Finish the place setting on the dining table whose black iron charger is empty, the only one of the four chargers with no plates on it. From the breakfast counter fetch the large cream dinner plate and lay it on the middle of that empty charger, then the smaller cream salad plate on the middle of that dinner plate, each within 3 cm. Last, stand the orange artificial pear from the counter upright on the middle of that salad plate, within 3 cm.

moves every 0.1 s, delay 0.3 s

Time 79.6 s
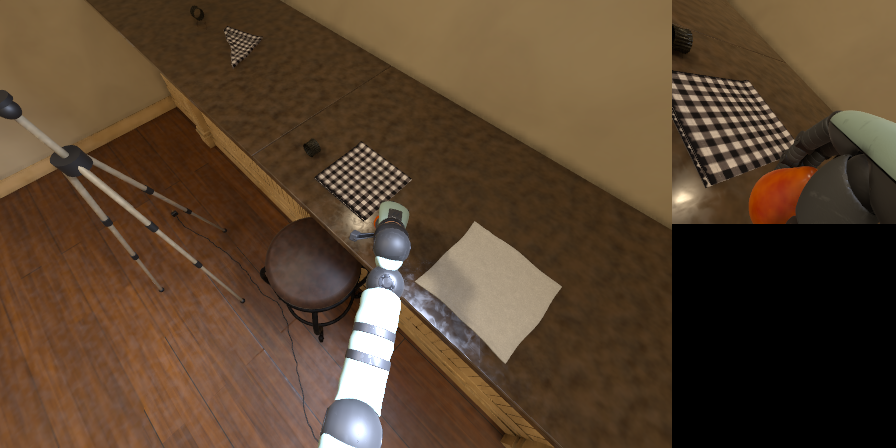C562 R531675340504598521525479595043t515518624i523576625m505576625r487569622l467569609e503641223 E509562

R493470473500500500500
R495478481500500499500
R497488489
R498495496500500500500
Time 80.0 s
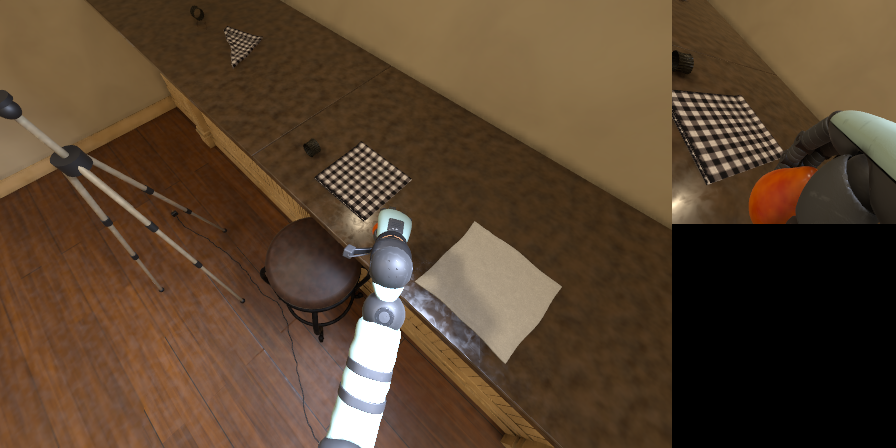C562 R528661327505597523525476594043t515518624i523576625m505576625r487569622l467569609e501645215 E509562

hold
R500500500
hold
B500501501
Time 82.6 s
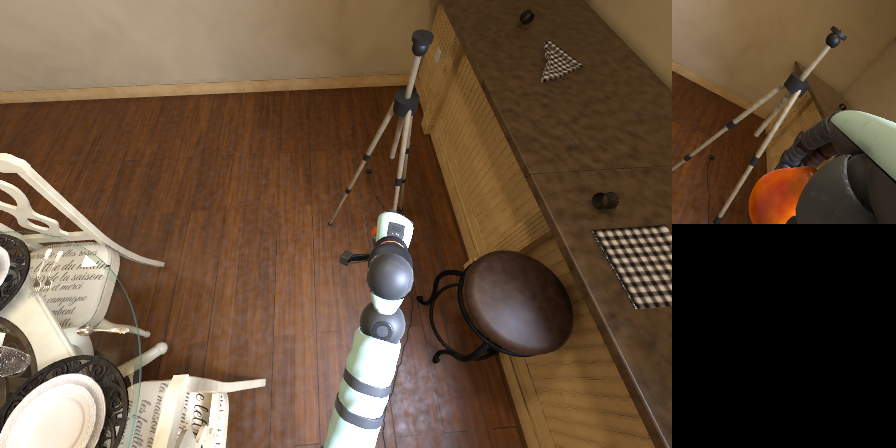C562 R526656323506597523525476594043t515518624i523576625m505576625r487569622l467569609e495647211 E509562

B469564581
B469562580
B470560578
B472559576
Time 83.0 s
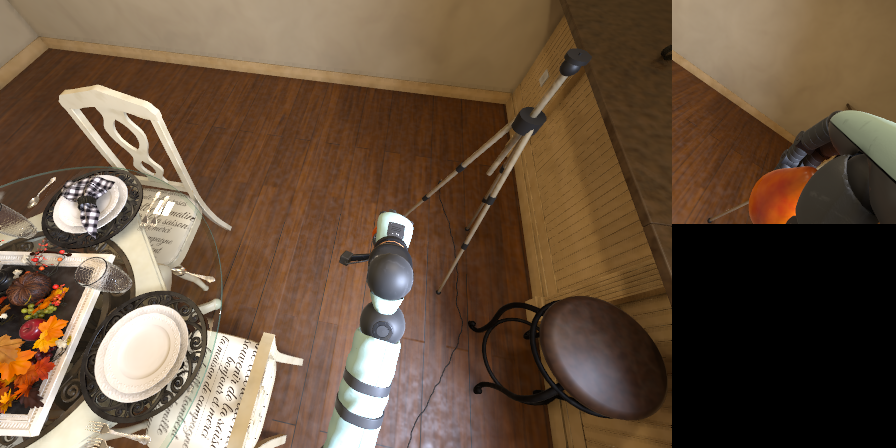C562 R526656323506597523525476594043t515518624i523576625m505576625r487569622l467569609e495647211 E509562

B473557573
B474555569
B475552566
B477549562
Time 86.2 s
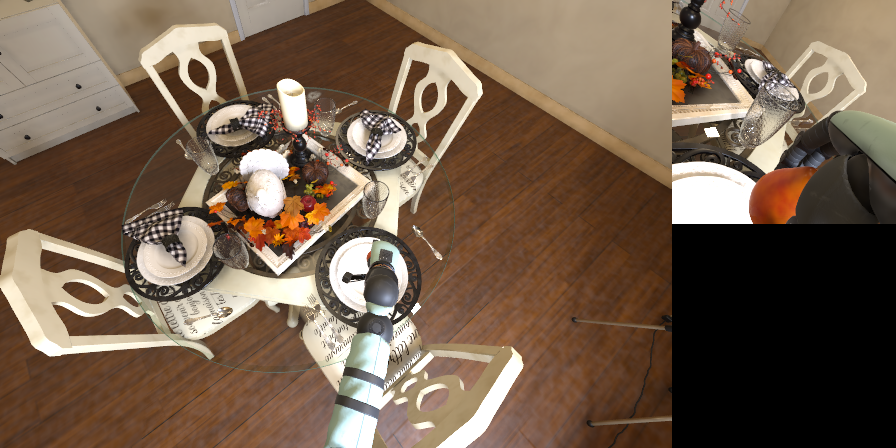C562 R527702324503599517525483595043t515518624i523576625m505576625r487569622l467569609e499647210 E509562

R500536501497500500500
R500530500497500500500
R500522500
R500515500
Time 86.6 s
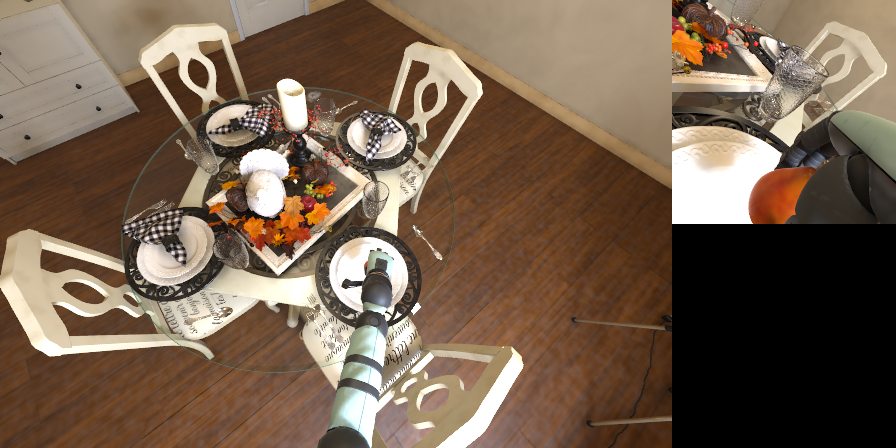C562 R527722325502599513525487596043t516518624i523576625m505576625r487569622l467569609e501644217 E509562

R500510500
R500506500t500516497m500494499
hold
hold
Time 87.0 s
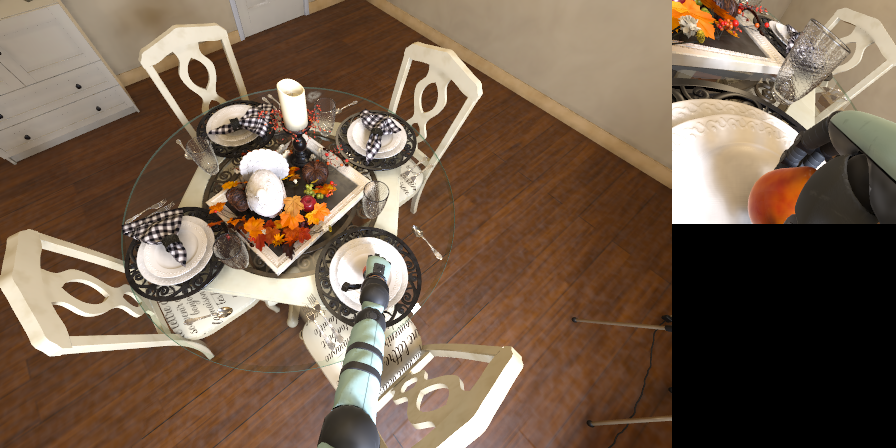C562 R527733325502599510525490596043t516518624i523576625m505575625r487569622l467569609e504640226 E509562

R500500500499500500500
hold
hold
hold
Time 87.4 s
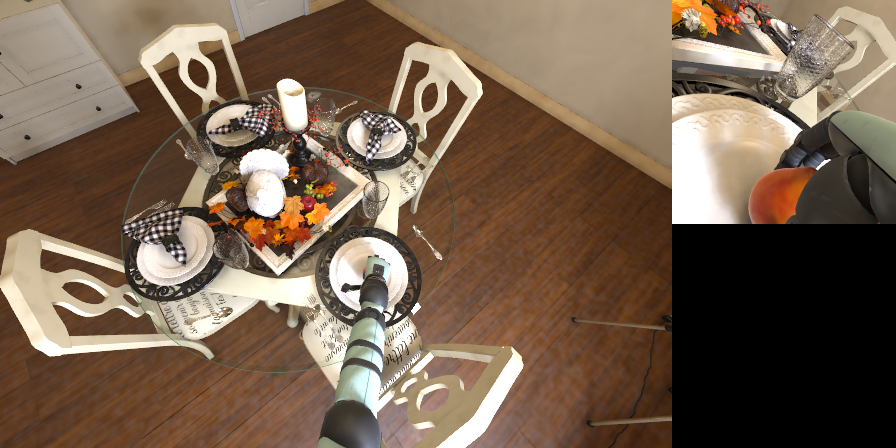C562 R527734325502599510525490596043t515518624i523576625m505576626r487569622l467569609e504640226 E509562

hold
hold
R501501500
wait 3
Rt501508499i500495499m500497499
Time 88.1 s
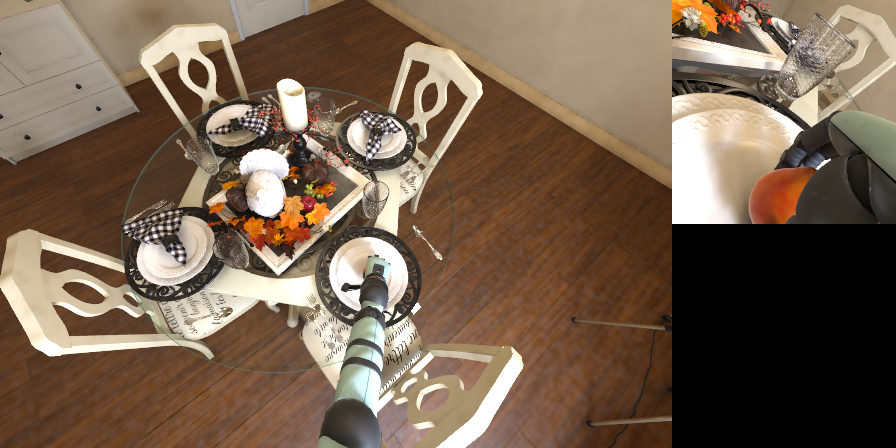C562 R527734325502600510525490596043t515518624i523576625m505576626r487569622l467569609e504640227 E509562

Rt500499500i500499500m500499500
Ri500501500m500501500r500501500l500501500
hold
Rt500500499i500501500m500501500r500502500l500502500
Rt500499500i500501500m500502500r500502500l500502500
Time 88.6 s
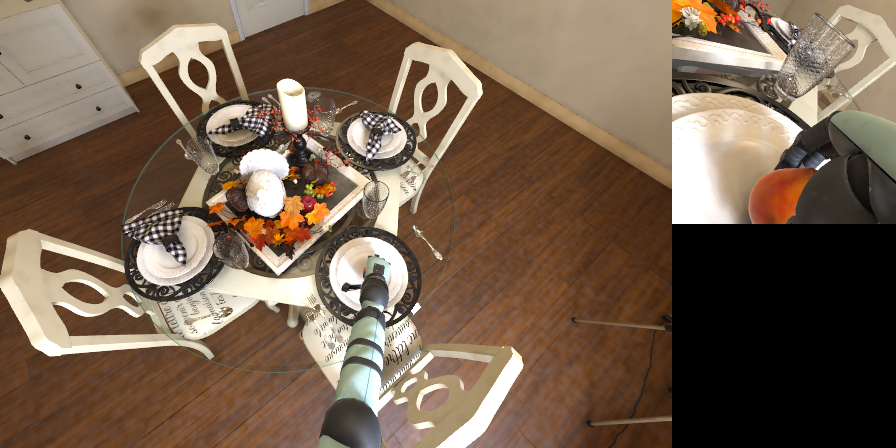C562 R527734325502600510525490596045t515516624i523576625m505576626r487569622l467570609e504640227 E509562

Rt500495500i500505500m500505500r500505500l499505500
Rt500492500i501508500m500508500r499512500l498511500
Rt500492500i501508500m500507500r499514500l497514500
Rt500495500i500504500l498510500
Rt500498500
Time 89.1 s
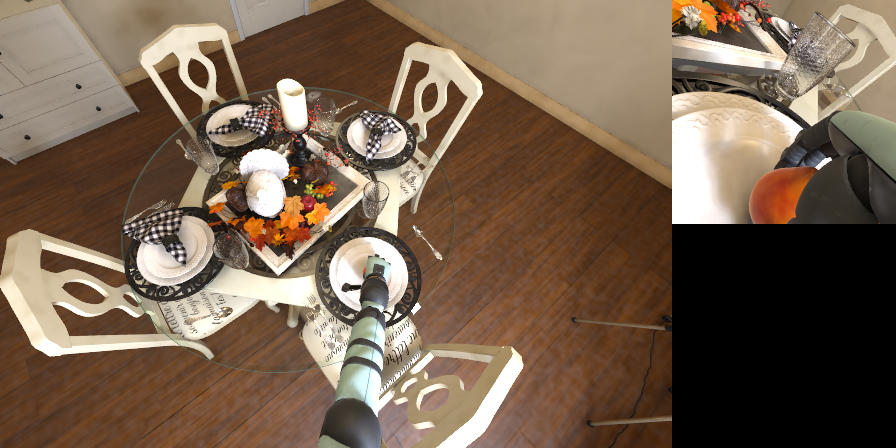C562 R527734325502600509525490596056t515512624i524582625m505582626r487576622l466577609e504640227 E509562

hold
R500497500r500501500l500501500
R500492500501500499500
R500484499502500499500t500498500i500502500m500502500r500502500l500499501
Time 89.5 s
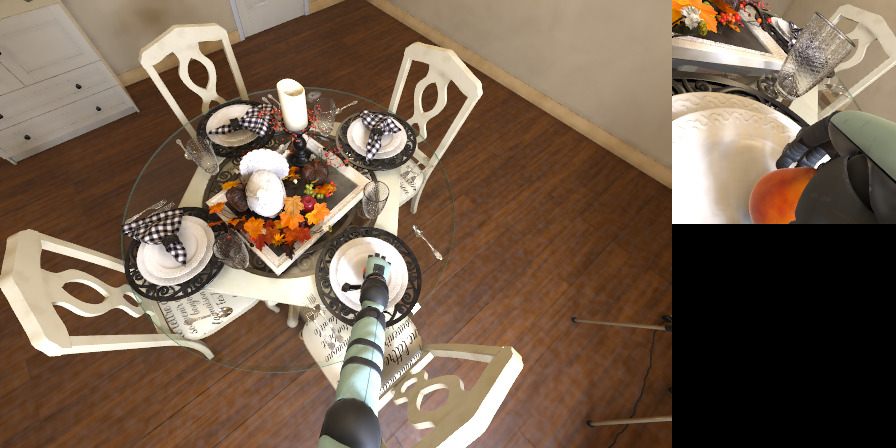C562 R527734325502600509525490596064t515507624i524586625m505586626r486586622l464587609e504640227 E509562

R499475499r500502500l500499501
R500468499t500498500i500503500m500503500r500502500l500502500
R500465500t500498500m500503500r500503500l499503499
R500464498t500498500i500502500
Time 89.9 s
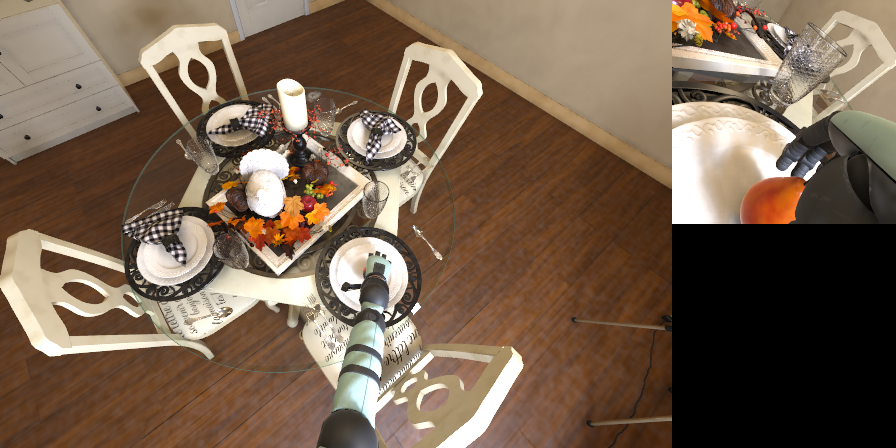C562 R527727324503599511525488596067t515506624i524588626m505588626r486588622l464587610e502643220 E509562

R498462494499500501500t500497500i500503500m500503500r500503500l499503499
R497460489
R496457485t501496500i500503500m500503500r500503500l499503499
R495457482
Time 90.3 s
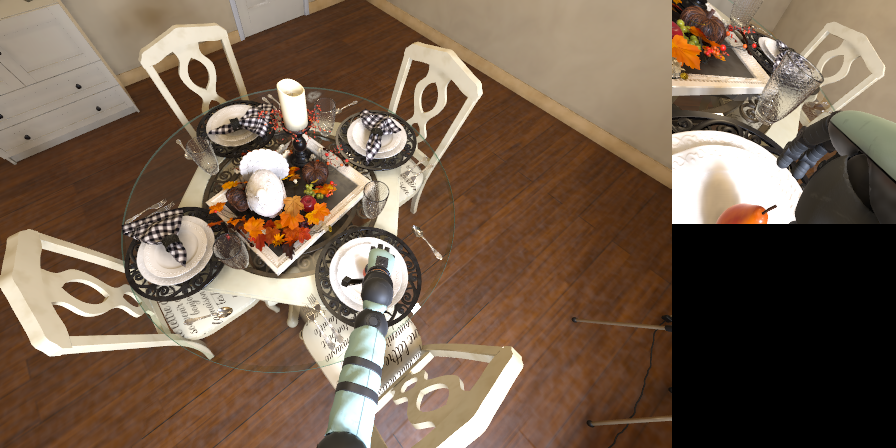C562 R527711323503599511525489596073t514503624i524591626m505591626r485591622l463590609e500646212 E509562

R495458481t500496500i500503500m500503500r500503500l499503499
R496465484499500500500t500498500
R497476490t500498500i500502500m500502500r500502500
R498486495
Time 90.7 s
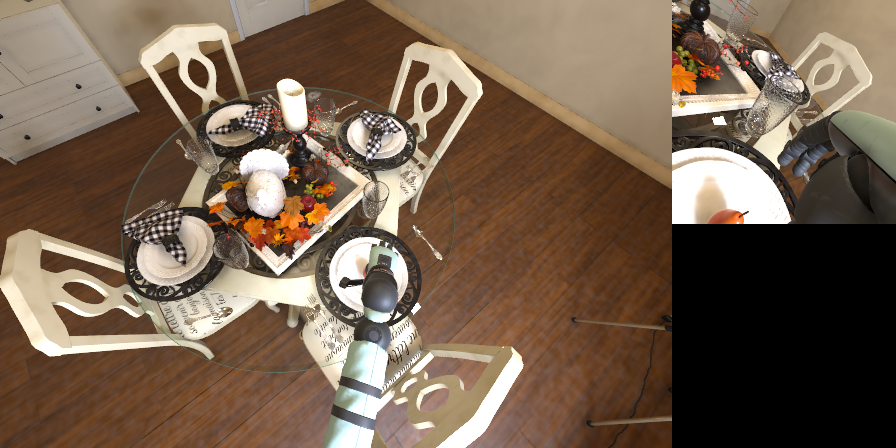C562 R525691315503599511525489596080t515499624i525594626m505594626r485594622l462594607e497649204 E509562

hold
R500499500
hold
hold
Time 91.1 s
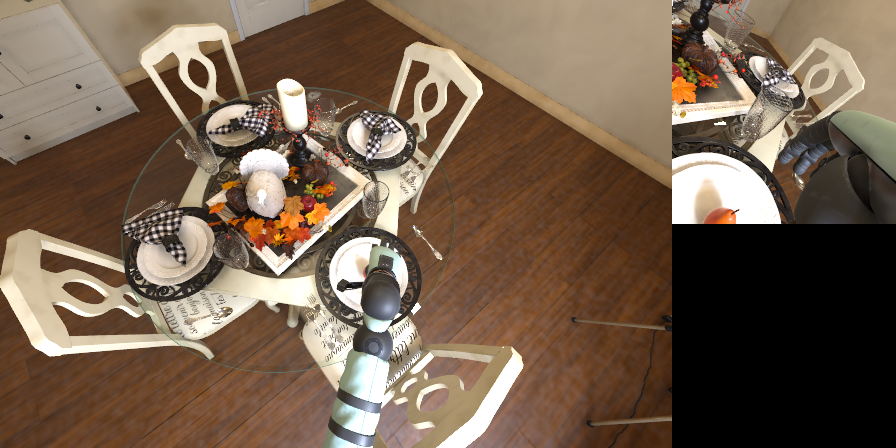C562 R524684312503599510525490596084t515497624i525596626m505596626r485596622l462595607e497649202 E509562

hold
hold
hold
hold
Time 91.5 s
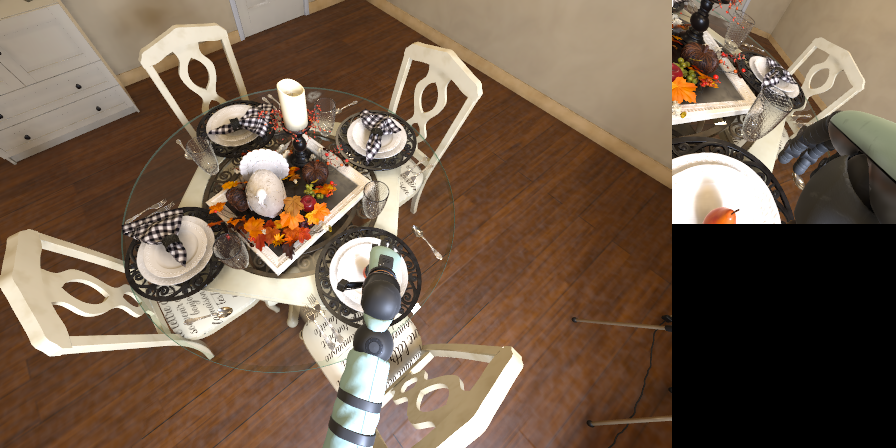C562 R524684312503599510525490596084t515497624i525596626m505596626r485596622l462595607e497649202 E509562

hold
hold
hold
